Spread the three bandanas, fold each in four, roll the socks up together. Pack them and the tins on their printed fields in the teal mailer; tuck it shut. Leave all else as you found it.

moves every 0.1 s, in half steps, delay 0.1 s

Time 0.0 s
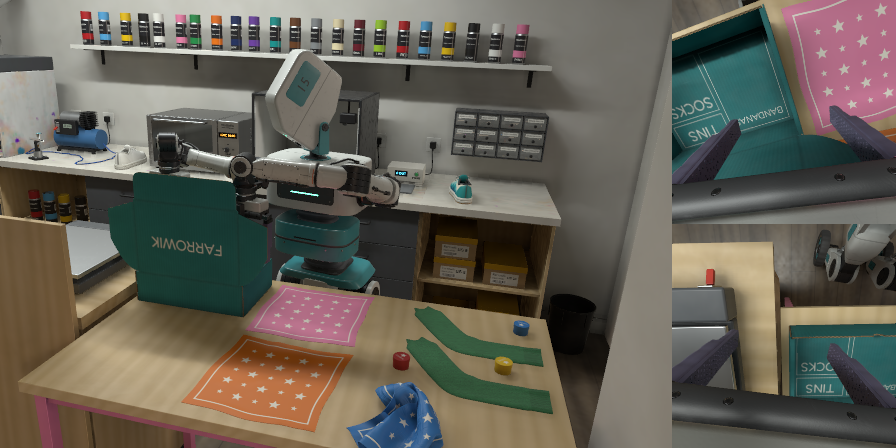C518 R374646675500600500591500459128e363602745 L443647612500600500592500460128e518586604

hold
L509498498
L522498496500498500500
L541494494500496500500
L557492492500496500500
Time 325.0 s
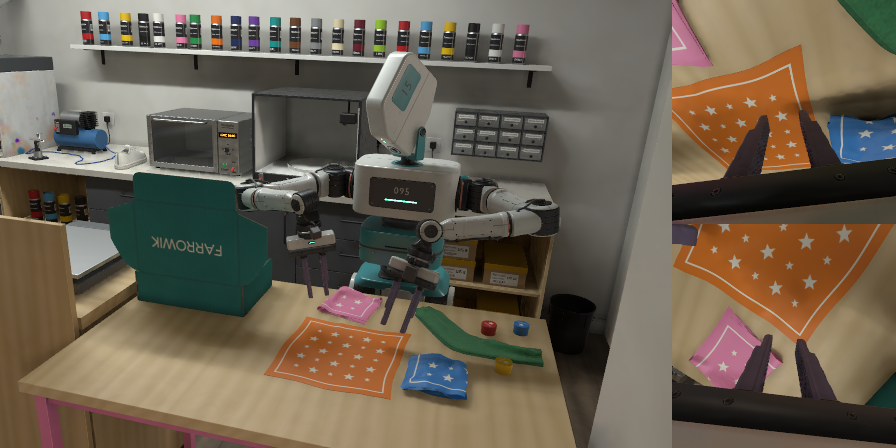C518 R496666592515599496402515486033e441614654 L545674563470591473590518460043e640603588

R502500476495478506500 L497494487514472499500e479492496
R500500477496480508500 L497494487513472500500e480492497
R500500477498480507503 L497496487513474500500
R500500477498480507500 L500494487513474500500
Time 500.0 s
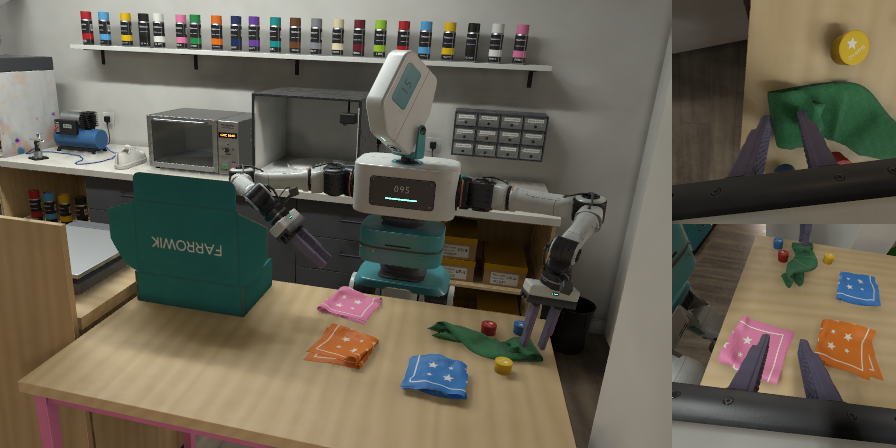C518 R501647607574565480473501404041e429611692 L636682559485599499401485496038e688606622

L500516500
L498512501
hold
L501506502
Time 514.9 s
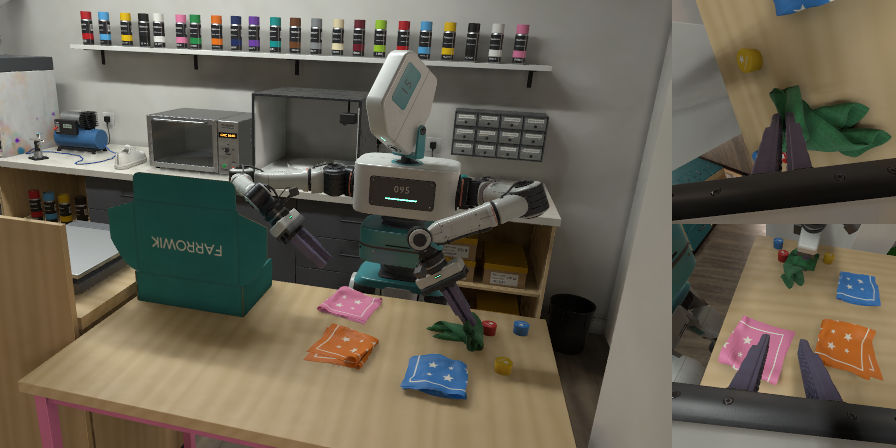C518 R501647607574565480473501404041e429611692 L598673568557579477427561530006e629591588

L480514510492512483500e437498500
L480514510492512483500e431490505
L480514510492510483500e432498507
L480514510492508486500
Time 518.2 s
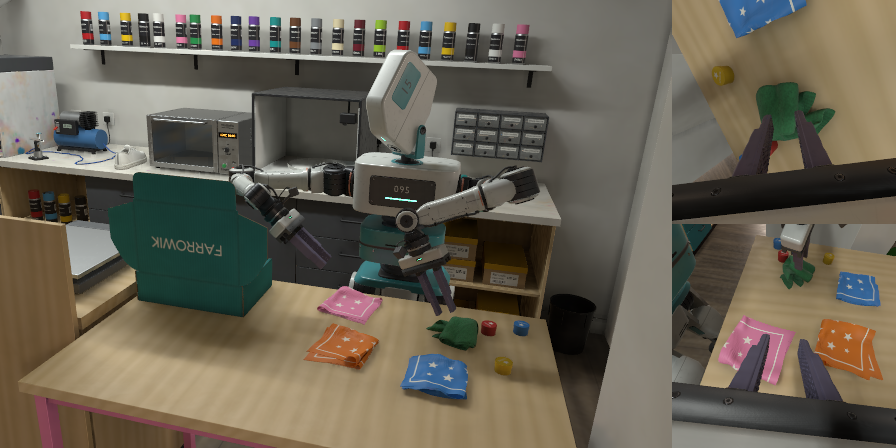C518 R501647607574564480473501404041e429611692 L583668577540588475425547546035e624582590

L520496487517500529503
L525500483518500527500
L528500484518500527503
L526500485516500528500
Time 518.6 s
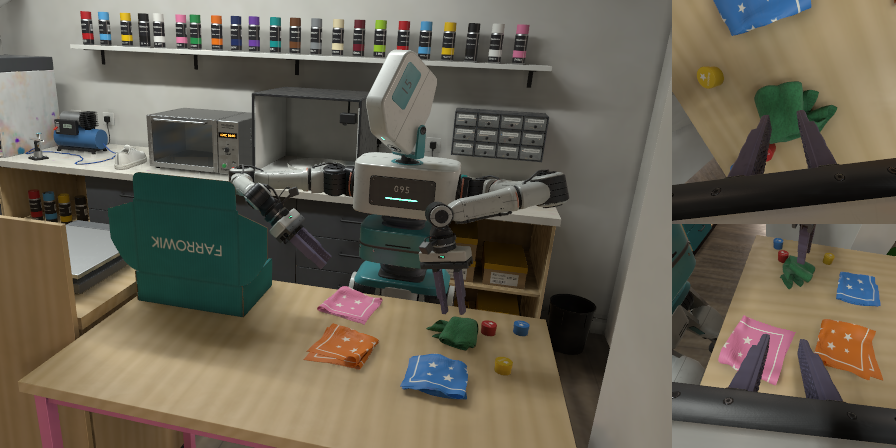C518 R501647607574564480473501404041e429611692 L588667574520597488417523551041e645585593

L526502485516500528503
L523502485515500523500
L520500487513500520500
L514498492509500516500
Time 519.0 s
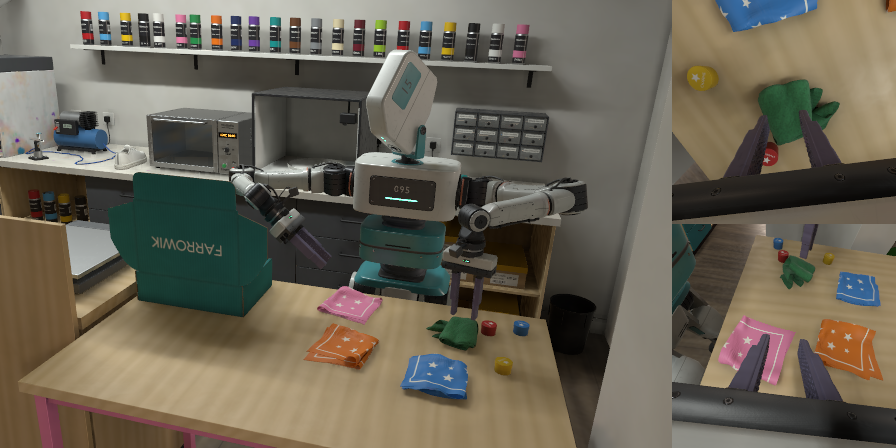C518 R501647607574564480473501404041e429611692 L593667570500600500415500552044e661591598

L511500494506500511500
L505500496504500505500
L502500499
hold
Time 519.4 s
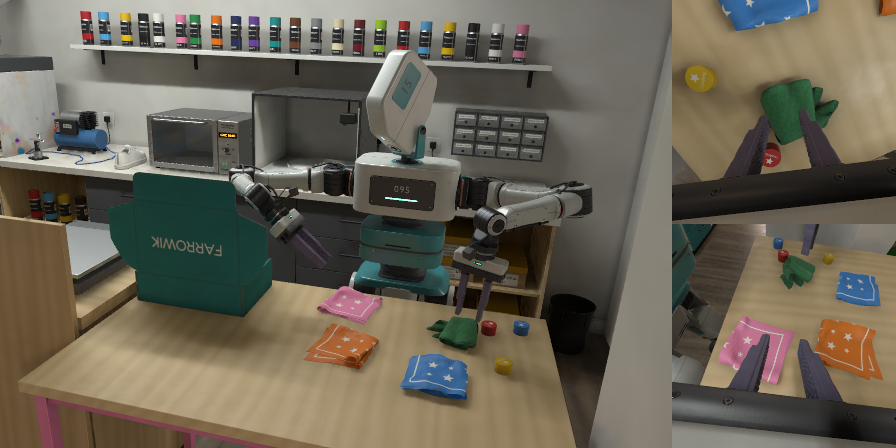C518 R501647607574565480473501404041e429611692 L595667569493600505415491552044e666594601

hold
R496500505501502504500 L502508503501494502503
R489498511503504508507 L506516508501488504507
R482496519504504512500 L511526511502482506500
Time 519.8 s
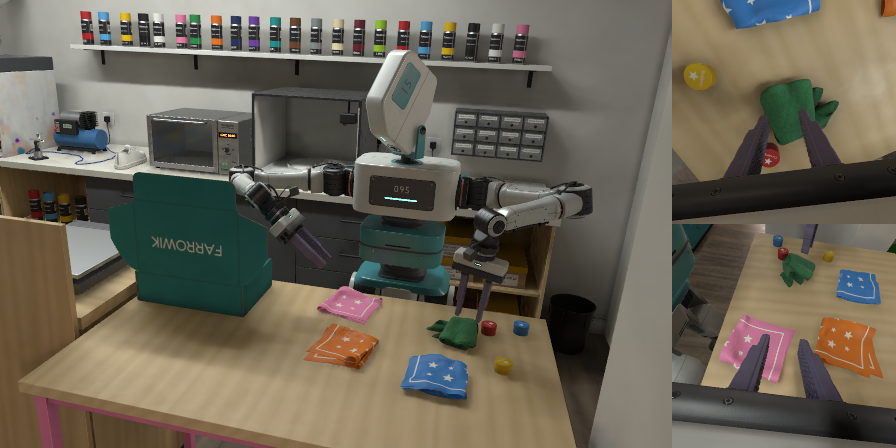C518 R500647608572566480472501404041e429611692 L595668570492600505414490549044e667594601

R478498524505506516515 L513534513503480508500
R475496529507508520500 L510534510503484508500
R470494533510508523522 L506530505502488506500
R467494536509508526500 L502528503
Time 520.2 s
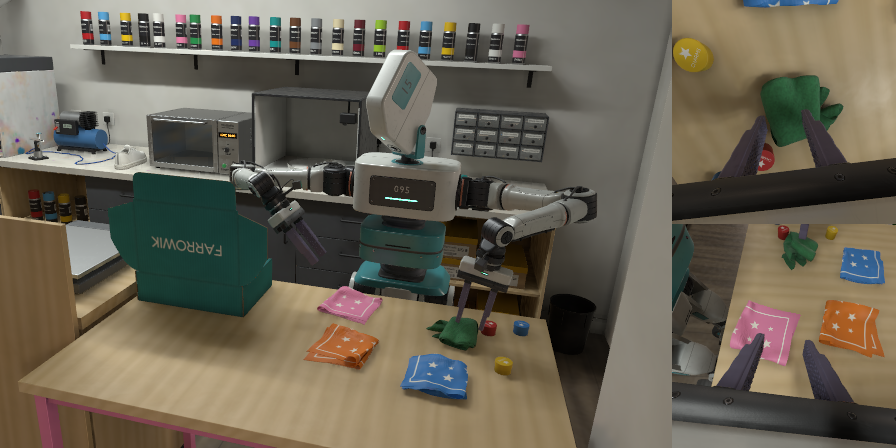C518 R495646613562576479467501406064e428609696 L598675572486599506409485538051e672598604

R465494537509508526508 L501524502e500500500
R466494538509508526500 L500524500
R466494538509508526508 L500522500
R470494533510506523500 L500524500
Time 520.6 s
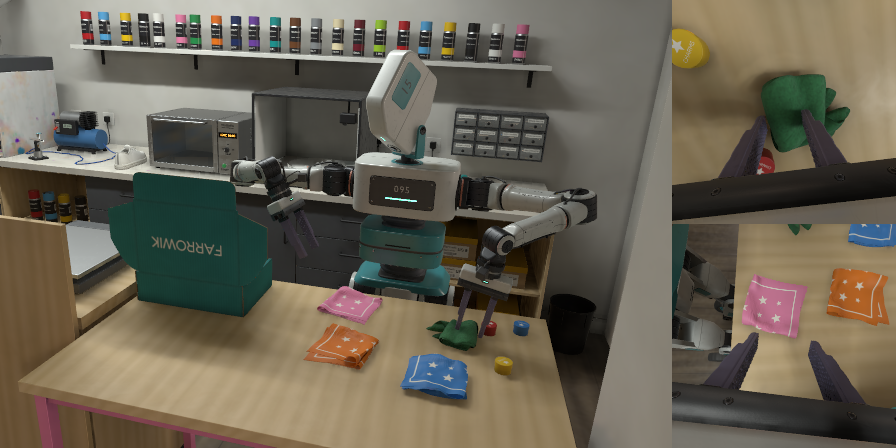C518 R488645622544588481461500408080e429607700 L598680572485599506408484536051e672599605

R475496527509506518500 L500522500
R483496521505504514500 L500518500
R488496514503502510500 L500514500
R492500506 L502512499
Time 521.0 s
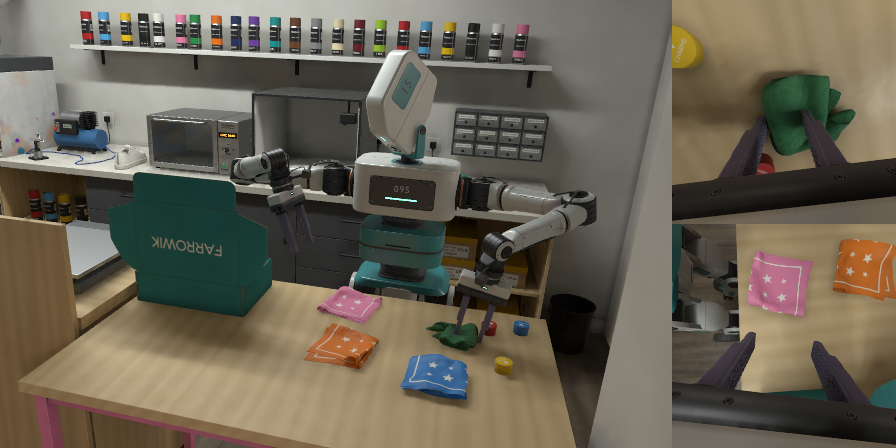C518 R483644627532593484457500410080e429606701 L598684572485599506408484536051e672601604

hold
hold
R502500499
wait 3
L503512498499498496500
L503512498501498494493
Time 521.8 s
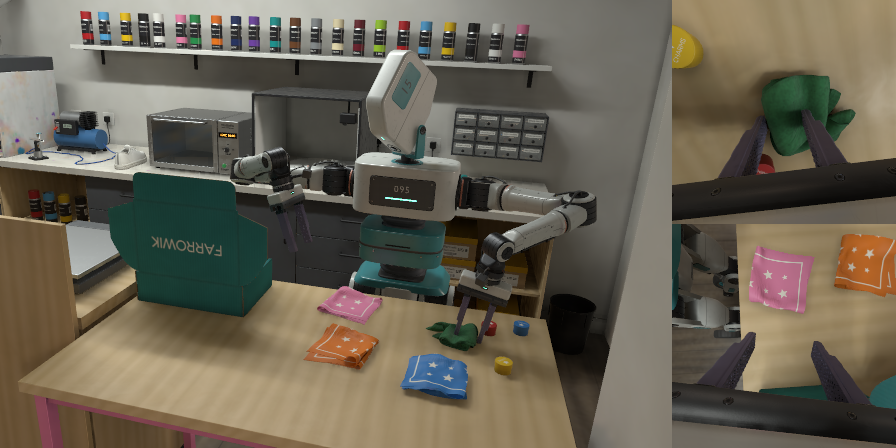C518 R482644628531594485457500410080e429605701 L598684572484599506408483536051e672601604

L500510500502498499500
L496508501501498504485
L494506502502500506500
L497506502503500508490
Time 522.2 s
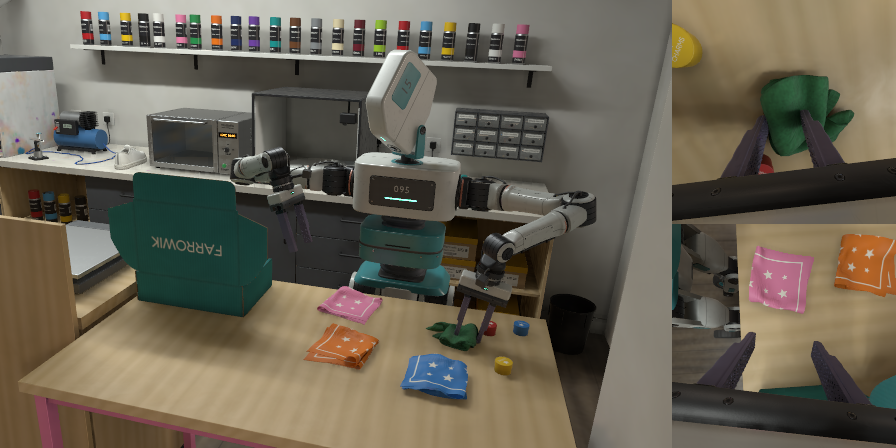C518 R482644628531594485457500410080e429605701 L597684573483598507408481535037e672601604

L494506502503500508500
L495506504503500508492
L494506505503500508500
L495506504503500508490
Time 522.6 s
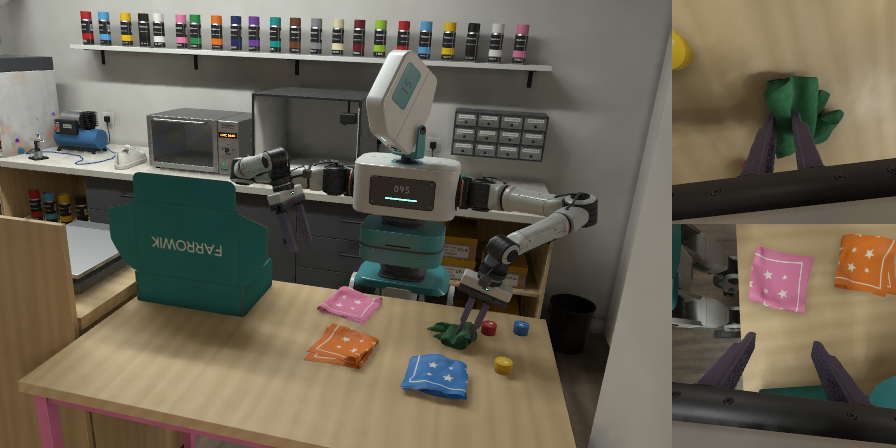C518 R482644628531594485457500410080e429605701 L595683573476597509410474535021e674602605

L492504503503500508500
L494504505505500506493
L495504504504500505493
L498506504501500502494
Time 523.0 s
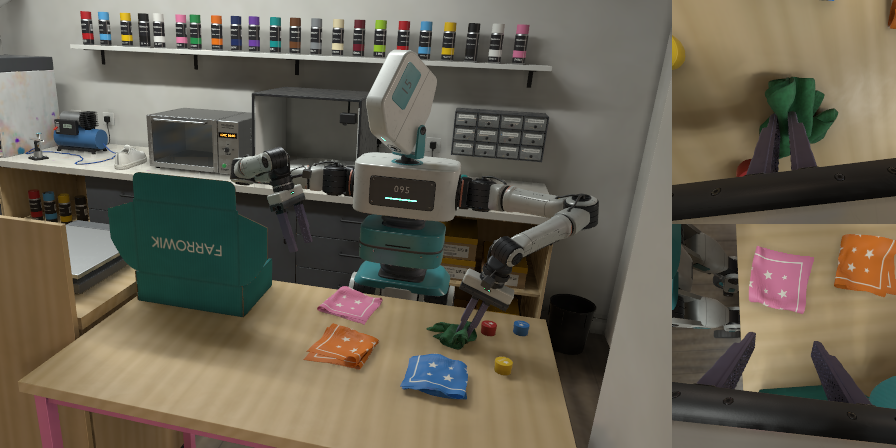C518 R482644628531594485457500410080e429605701 L594683574470595512412468534012e675603606

L500504503500500500494
R500500500 L501504502501500502494
hold
hold
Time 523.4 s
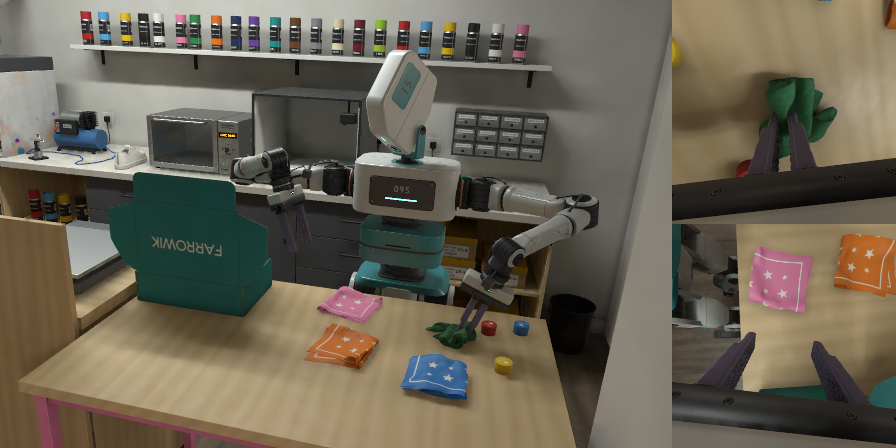C518 R482644628531594485457500410080e429605701 L594683574469594512412467535012e675604607

hold
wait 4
L500502503498500494500
L500500503496500488500
L497496502495500481500
